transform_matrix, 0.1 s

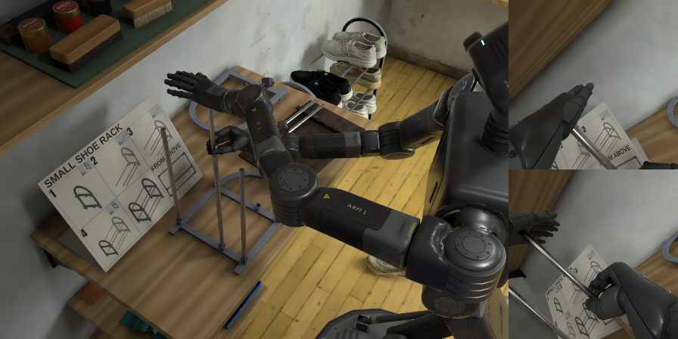R 633 -167 175, 58 81 1, 80 -57 16, 7, tips 13 35 124, 21 58 126, 4 56 125, -13 55 122, -27 53 109. L 673 -183 301, 52 -14 -84, -81 23 -54, 30, tips 56 -104 75, 27 -144 96, 5 -154 102, -18 -145 98, -39 -120 89. Base. Camera 195 765 1170, 22 -65 -73, -95 -32 0
right matrix: -0.139 0.802 0.581 0.633 0.085 -0.574 0.814 -0.167 0.987 0.163 0.011 0.175; gripper: 0.007; thumb: 0.013 0.035 0.124; index: 0.021 0.058 0.126; middle: 0.004 0.056 0.125; ring: -0.013 0.055 0.122; little: -0.027 0.053 0.109
left matrix: -0.269 -0.809 0.523 0.673 -0.963 0.231 -0.138 -0.183 -0.009 -0.541 -0.841 0.301; gripper: 0.030; thumb: 0.056 -0.104 0.075; index: 0.027 -0.144 0.096; middle: 0.005 -0.154 0.102; ring: -0.018 -0.145 0.098; little: -0.039 -0.120 0.089
base: 0.000 0.000 0.000

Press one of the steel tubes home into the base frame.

right matrix: -0.137 0.802 0.581 0.635 0.086 -0.575 0.814 -0.168 0.987 0.162 0.009 0.174; gripper: 0.011; thumb: 0.013 0.034 0.124; index: 0.021 0.061 0.126; middle: 0.004 0.059 0.125; ring: -0.013 0.058 0.122; little: -0.027 0.056 0.109
left matrix: -0.264 -0.794 0.547 0.673 -0.964 0.221 -0.145 -0.182 -0.006 -0.566 -0.824 0.319; thumb: 0.056 -0.104 0.074; middle: 0.004 -0.154 0.102; little: -0.040 -0.123 0.086
